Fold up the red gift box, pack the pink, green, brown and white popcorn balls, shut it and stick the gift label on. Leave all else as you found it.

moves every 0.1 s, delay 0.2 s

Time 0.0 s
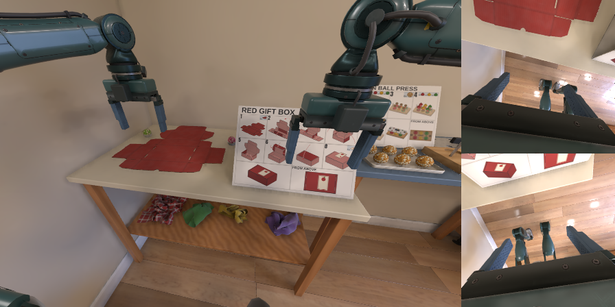C532 R546548312500600501599500485110e605506268 L440548353500600499599500484110e401507290

hold
R500498500 L500498500
R500494500e500494500 L500494500e500494500
R500489500e500488500 L500489500e500488500
R500484500e500483500 L500484500e500483500
R500480500e500481500 L500480500e500481500
R500475500e499478500 L500475500e501478500
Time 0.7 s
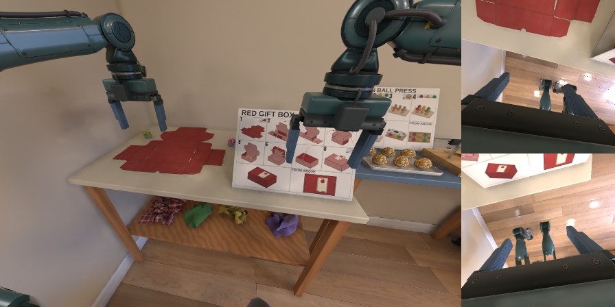C532 R546548312500600501599500485110e605506268 L440548353500600499599500484110e401508290

R500475500e499478500 L500475500e501478500
R500477500e500479500 L500476500e501479500
R500481500e500480500 L500480500e500480500
R500481500e500480500 L500481500e500480500
R500479500e500480500 L500480500e500480500
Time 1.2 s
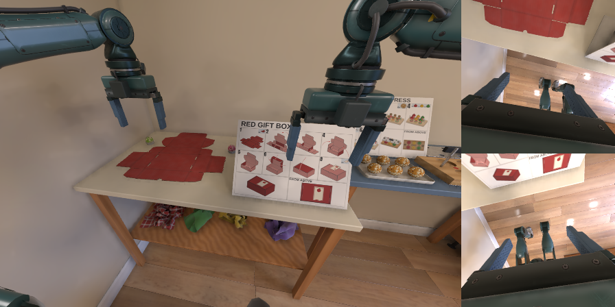C532 R546546312500600501599500485110e605506267 L440546353500600499599500484110e401507290

R500480500e500480500 L500480500e500480500
R500480500e500480500 L500480500e500480500
R500481500e500480500 L500481500e500480500
R500480500e500480500 L500480500e500480500
R500481500e500480500 L500481500e499480500
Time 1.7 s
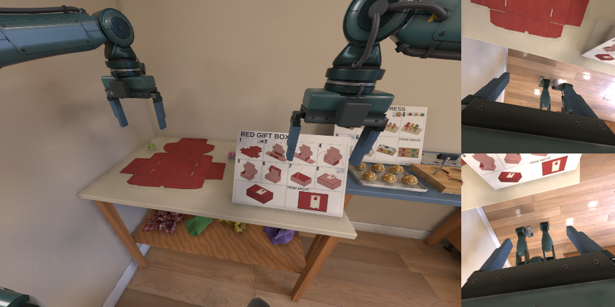C532 R546546312500600501599500485110e605506267 L440546353500600499599500484110e401507290

R500479500e500479500 L500479500e500479500
R500479500e500479500 L500480500e500479500
R500479500e500479500 L500479500e500479500
R500480500e500480500 L500480500e500480500
R500481500e500481500 L500481500e500481500
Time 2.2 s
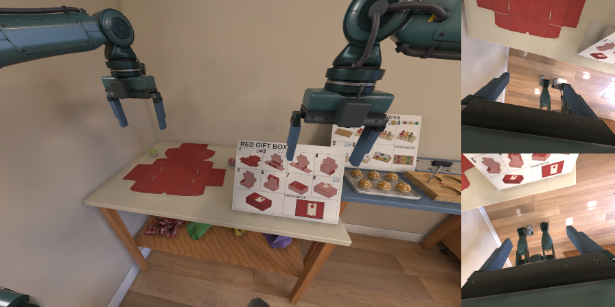C532 R546547312500600501599500485110e605506267 L440546353500600499599500484110e401507290

R500481500e500481500 L500481500e500481500
R500482500e500481500 L500482500e499481500
R500485500e501482501 L500485500e498482500
R500490500e501486501 L500490500e498486500
Le499493500
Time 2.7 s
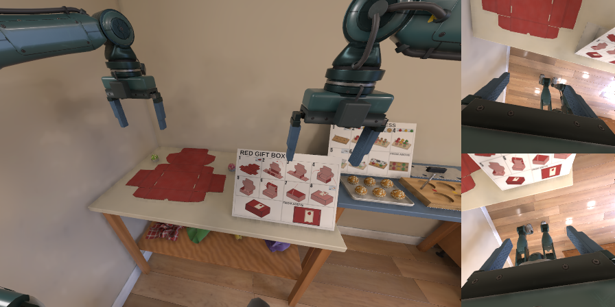C532 R546547312500600501599500485110e605506267 L440547353500600499599500484110e401507290

hold
hold
hold
hold
hold
B502502501
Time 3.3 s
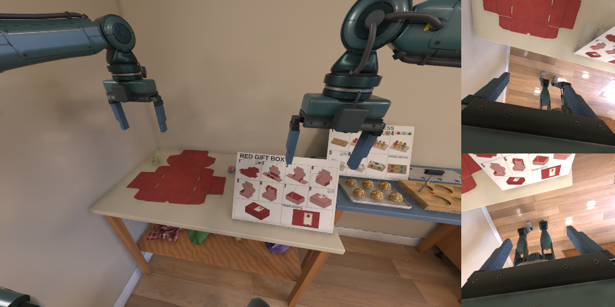C532 R546549312500600501599500485110e606506268 L440548353500600499599500484110e401507291

B506507502
B510512504
B515518506
B519522508
B522526509
B525530510
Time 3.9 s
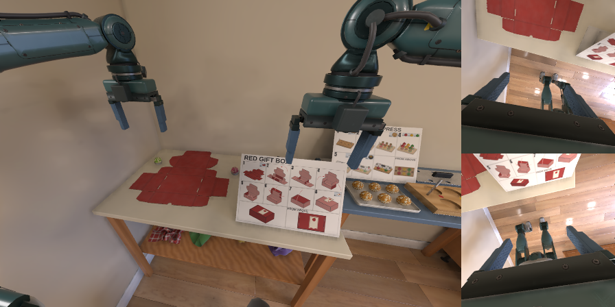C532 R546548312500600501599500485110e605506268 L440548353499600499599500484110e401507291

B528533512
B529535513
B530536513
B531537512
B531537512
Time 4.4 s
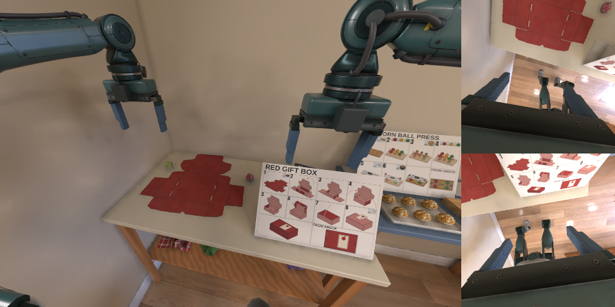C532 R546548312500600501599500485110e606506268 L440548353500600499599500484110e401507290

B530536512
B528534512
B526531511
B524528510
B521524509
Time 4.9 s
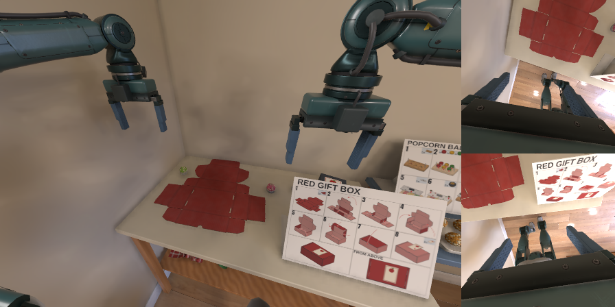C532 R546548312500600500599500485110e606506267 L440548353500600499599500484110e401507290

B517520507
B513515505
B508510504
B504505502
hold
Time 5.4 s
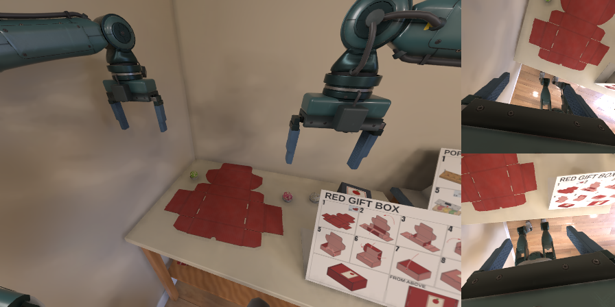C532 R546548312500600500599500485110e606506267 L440548353500600499599500484110e401507290

hold
hold
hold
hold
hold
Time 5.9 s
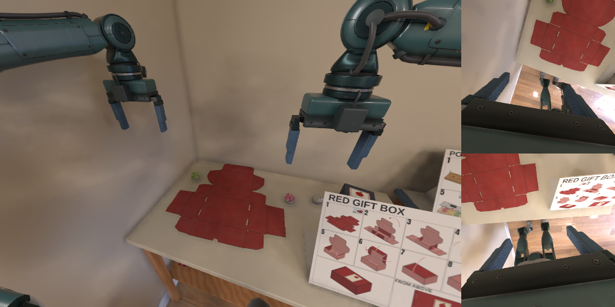C532 R546548312500600501599500485110e605506268 L440548353500600499599500484110e401507291

L501500501
L503501504501502501500
L506502508503503502500e504503506
L509502511504504503500e505506509
L513503514505506503500e508507512
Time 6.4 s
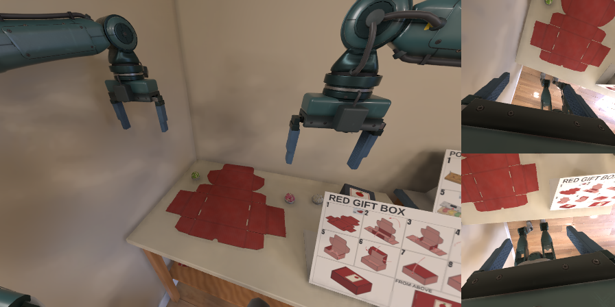C532 R546548312500600501599500485110e606506268 L441548355499600500598501482110e402507291

L516503517506507503500e510508514
L519504520507508503500e512511516
L523505522508509503500e514514518
L526507524508510503500e515517518
L528508525509510502500e516520520
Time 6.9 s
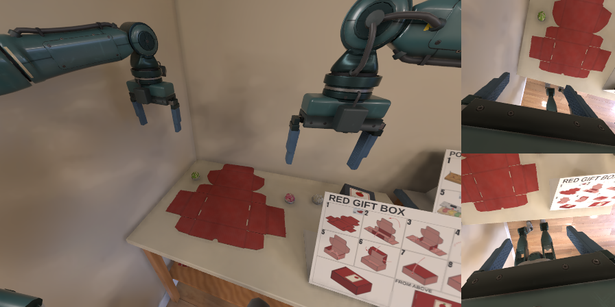C532 R546549312500600501599500485110e606506268 L450550363494599512595509471110e406511298

L530509525509510501500e517523520
L532511526509510500500e519527520
L533513526510509498500e519529519
L532515525509508497500e519533517
L529517524508506496500e520537516
